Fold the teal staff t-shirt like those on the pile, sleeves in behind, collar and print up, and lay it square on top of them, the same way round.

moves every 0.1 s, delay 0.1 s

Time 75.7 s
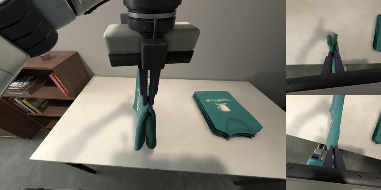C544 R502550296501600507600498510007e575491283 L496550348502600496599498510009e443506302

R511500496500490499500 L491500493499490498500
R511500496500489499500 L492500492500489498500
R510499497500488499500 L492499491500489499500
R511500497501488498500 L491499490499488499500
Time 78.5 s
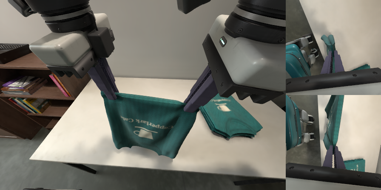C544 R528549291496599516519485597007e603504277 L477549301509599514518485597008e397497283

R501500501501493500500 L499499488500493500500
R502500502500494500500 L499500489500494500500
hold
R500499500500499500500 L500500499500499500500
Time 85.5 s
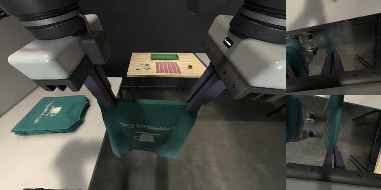C544 R529549292494598516507484598007e605506276 L476549295508598516506483598008e397495281

B533500500
B541500500
B548500500
B555500500
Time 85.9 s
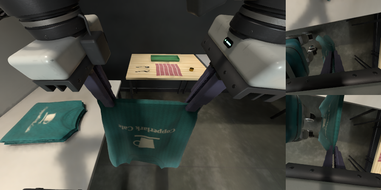C544 R529549292494598517507484598007e604506274 L476549295508598516506483598008e396495279

B560500500
B564500500
B566500500
B567500500
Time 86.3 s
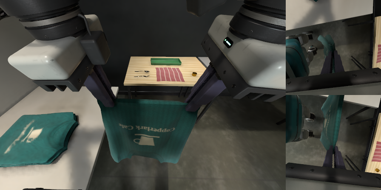C544 R529549292494598516507484599007e604506273 L476549295508598516506483598008e396494277

B567500500
B567500500
B564500500
B560500500
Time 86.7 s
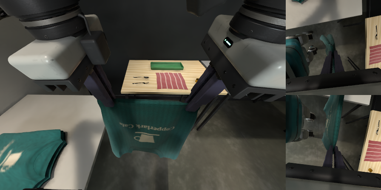C544 R529549292494598516507484599007e604506273 L476549295508598516506484598008e396494277

B555500500
R499499499 B549500500
B541500500
R500499499 B533500500
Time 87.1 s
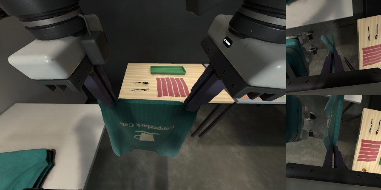C544 R529549292494599516507484599007e604506274 L476549295508598516506484598008e396494278

B525500500
B516500500
B507500500
B501500503
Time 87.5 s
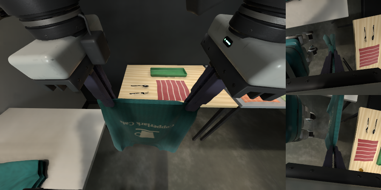C544 R529549292494599516507484599007e604506276 L476549295508598516506484598008e397494280

B500500509
B502500515
B504500521
B505500528
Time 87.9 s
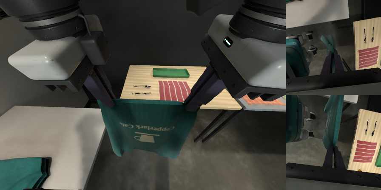C544 R529549292494598516507484599007e605506276 L476549295508598516506483598008e397495282

B505500534
R499500500 B505501540
B506501545
L499500500 B507500551
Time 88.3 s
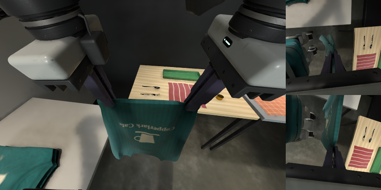C544 R529549292494598516507484599007e605506275 L476549295508598516506483598008e398495283

B508500556
B508500560
B509501564
B509501569
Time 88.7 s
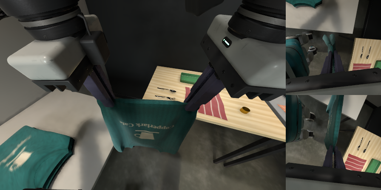C544 R529549292494598516507484599007e606506274 L476549295508598516507483598008e398495283

L499500500 B510501572
B510500575
B510500578
B511501580
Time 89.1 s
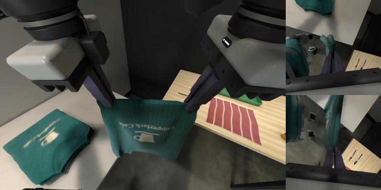C544 R529549292494599516507484599006e606506273 L476549295508598516507483598008e398495283

R499499500 B511501582
B511501583
B511501583
R500500499 B511501583
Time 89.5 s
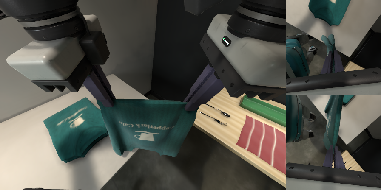C544 R528549292494599516507484599006e606506273 L476549295508598516507483598008e398495283

B511501583
B511501583
B511501581
B511500579
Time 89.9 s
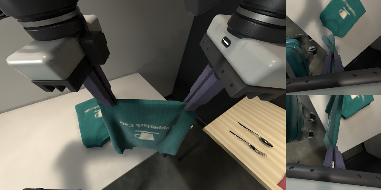C544 R528549292494599516507484599006e606506273 L476549295508598516507483598008e398495283

B511500577
B510501574
B509501571
B509501567
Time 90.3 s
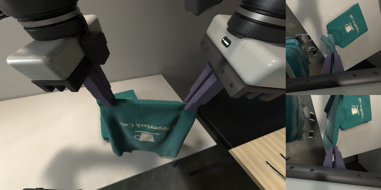C544 R528549292494599516507484599006e606506273 L476549295508598516507483598008e398495283

B509500563
B508500558
R501500500 B507500553
B506501548
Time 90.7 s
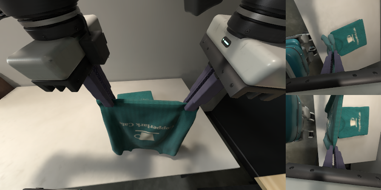C544 R528549292494599516507484599006e605506274 L476549295508598516507483598007e397495282

B506501543
B505500538
B504500531
B503500525
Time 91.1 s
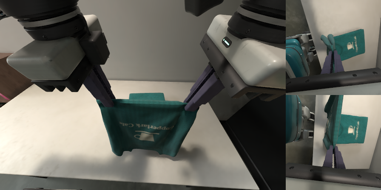C544 R529549292494599516507484599006e605506275 L476549295508598516507483598007e397495282

B503500519
L501499500 B502500512
R501500500 B501500505
hold
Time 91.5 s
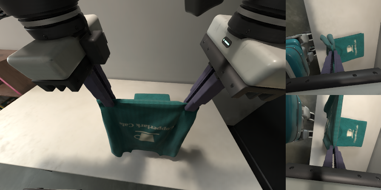C544 R529549292494599516507484599006e604506276 L476549295508598516507484598007e397495281

hold
hold
hold
hold
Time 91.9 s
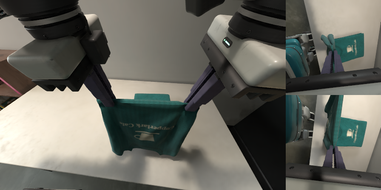C544 R529549292494598516507484599006e604506277 L476549295508598516507483598007e397494281

hold
hold
hold
hold
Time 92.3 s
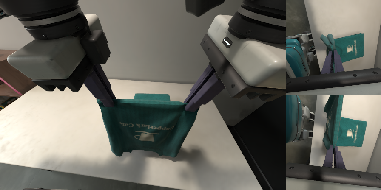C544 R529549292494598516507484599006e604506277 L476549295508598516507483598007e397494281

hold
hold
hold
hold
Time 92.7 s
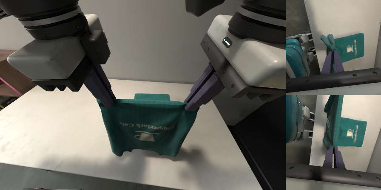C544 R529549292494598516507484599006e604506277 L476549295508598516507483598007e397494281

hold
R505501499 L505501498
R511502499499499500500 L511502497499499500500
R514502499 L514502496
R514502498499499500500 L514502497499499500500
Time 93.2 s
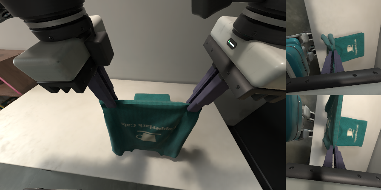C544 R531550292494599516506485599006e607507276 L478550295508598516506484599007e399494282

R513502498499499500500 L513502497498499500500
R512503499499499500500 L512503497498499500500
R510504500498499499500 L510504498499499500500
R508504501498499499500 L507504499499499499500
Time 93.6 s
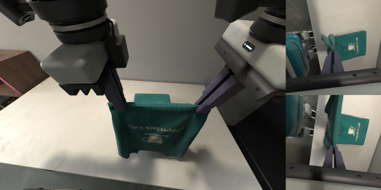C544 R537551291493599514505486599006e611510273 L484551293507599513505486599007e405492285

R505504503499499500500 L505504502498499499500
R504505506499499500500 L503505505498499500500
R503506511498499500500 L503506510
R503506515 L503506514499500500500
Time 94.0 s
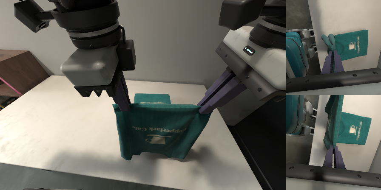C544 R539553292494599512503488599006e613513272 L487553294507599511503489599007e407493287

R503507518499500500500 L503507518498499500500
R503507521499500500500 L503508521498499500500
R503508523498500500500 L502508522e503506506
R502509524 L501508524499500500500e503505505
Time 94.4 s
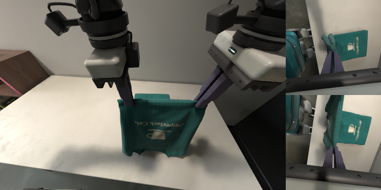C544 R541556300493599509503491600006e612516274 L488556302507599508502491600007e409496290

R501509526499500500500 L501509526499500500500
R500509528 L501510528499500500500
R500510530499500500500 L500511530499500500500
R500512530 L500512530499500500500
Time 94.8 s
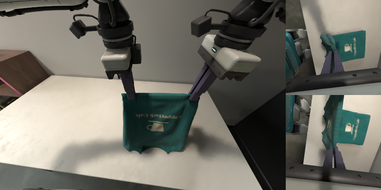C544 R541560312493600506503494600006e610519278 L488560313507600506502494600007e411499293

R501514530500500500500e492504508 L501513530
R501515530 L501515529
R501516530 L501516530
R501518529 L501518530
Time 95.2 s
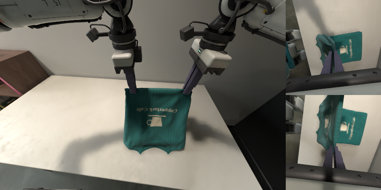C544 R541566325493600505503495600006e606521282 L489566326507600505503495600007e414504297

R501519530 L500519530
R501520529 L501520529
R501521528 L501521528
R501521528 L500522528
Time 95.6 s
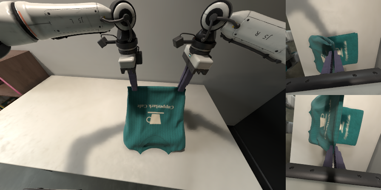C544 R542575338493600505503495600006e601525286 L489575339507600505503495600007e418510301

R500522528502500500500 L501522527502500499500e510510506
R501523526503500500500 L501523526503500499500
R501523525503500500500 L501523525503500500500
R500524524503500500500 L501524524
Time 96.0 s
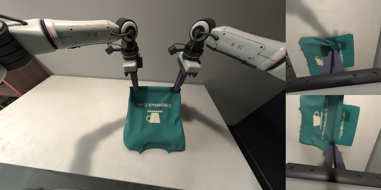C544 R542585350493600506503494600006e596530290 L489585351507600506503493600007e423516304

R501524524 L501524524502500500500
R501524523503500500500 L501524523503500500500
R500524522503500500500 L501524522503500500500
R501524521503500500500 L501524520503500499500
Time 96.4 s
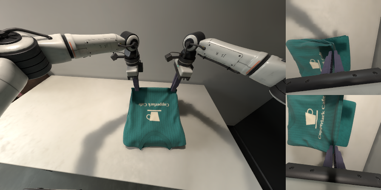C544 R542595360493599509502491600006e590534293 L489596362507599509503491600007e428523306

R500524520503500500500 L500524520503499499500
R501524519504500500500 L500524520504499500500
R501523518504500500500 L500523518504500500500
R501521517503500500500 L501521517503500500500
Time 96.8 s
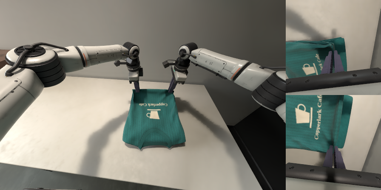C544 R543606369493599513502487599006e585540295 L490606371508599513502487599007e434530308

R500519515503500499500 L501519516503500500500
R500518514503500499500 L501518514503500500500
R500516513503500500500 L500516513503500500500
R501514512503500500500 L500514512503500500500
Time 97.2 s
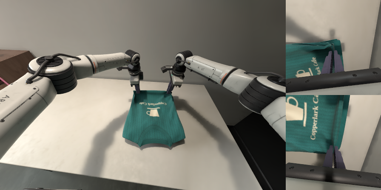C544 R543615376494598517502483599006e578544297 L490615377508598516502483599007e439536308

R501512511503500500500 L500513510503500500500
R501512509503500500500 L500511509503500500500
R500510508503500500500 L500510509503500500500
R500508507503500500500 L501509507503500500500
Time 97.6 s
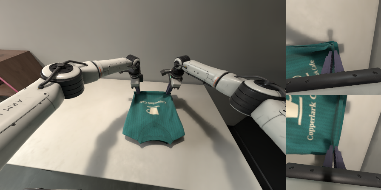C544 R543621381494598520502480598007e575547297 L490621382508598520502480598007e443541308

R500505505 L501505504
L500502502
hold
hold
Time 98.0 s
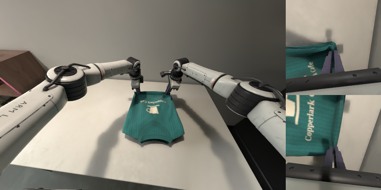C544 R543623383494597523502477597007e573548298 L490623384508597523503477597007e444542308

R500496497 L500496497500500499500
R500490493499500501500 L500490494499500499500
R500487491498500502500 L500487492498500499500
R499486490498500502500 L501485490498500499500
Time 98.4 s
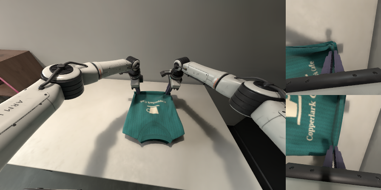C544 R543621381493597522502478598006e576547297 L490621382508597522502478597007e442541308

R499484489498500501500 L501484488498500498500
R499483488498500502500 L500483487497501498500
R499482486497500502500 L501483486497501498500
R499482485497499502500 L502482485497500498500
